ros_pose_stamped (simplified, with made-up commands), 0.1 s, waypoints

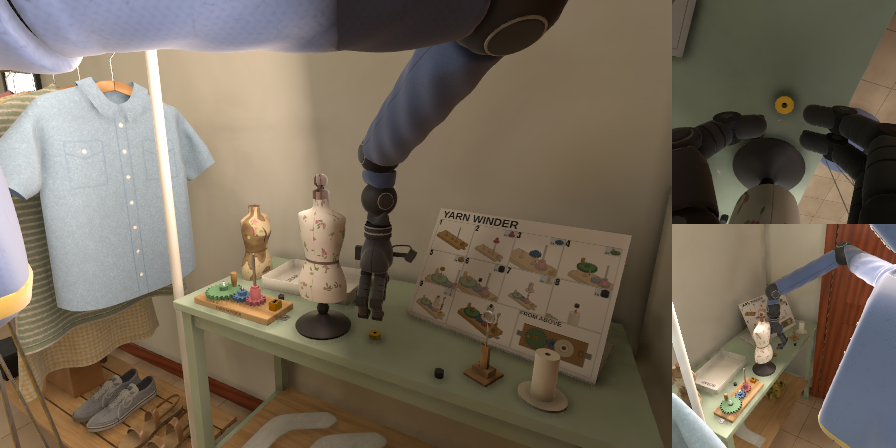R 751 -242 70, -1 1 -100, -89 -45 0, 34, tips 0 -29 159, 15 28 160, -15 28 160. Base. Camera 131 -736 469, 69 69 -24, 71 -71 -1
pose: {position: {x: 0.7514, y: -0.2418, z: 0.0698}, orientation: {x: -0.852, y: 0.524, z: 0.006, w: 0.004}}
gripper: {position: 0.0345}
thumb: {thumb_x: 0.0000, thumb_y: -0.0291, thumb_z: 0.1587}
index: {index_x: 0.0152, index_y: 0.0280, index_z: 0.1597}
middle: {middle_x: -0.0152, middle_y: 0.0278, middle_z: 0.1602}
base: {forward: 0.0000, left: 0.0000, turn_left: 0.000}

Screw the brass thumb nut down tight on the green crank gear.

pose: {position: {x: 0.7530, y: -0.2414, z: 0.0635}, orientation: {x: -0.852, y: 0.523, z: 0.000, w: 0.006}}
gripper: {position: 0.0341}
thumb: {thumb_x: 0.0000, thumb_y: -0.0287, thumb_z: 0.1588}
index: {index_x: 0.0152, index_y: 0.0282, index_z: 0.1597}
middle: {middle_x: -0.0152, middle_y: 0.0281, middle_z: 0.1602}
base: {forward: 0.0002, left: 0.0001, turn_left: 0.001}
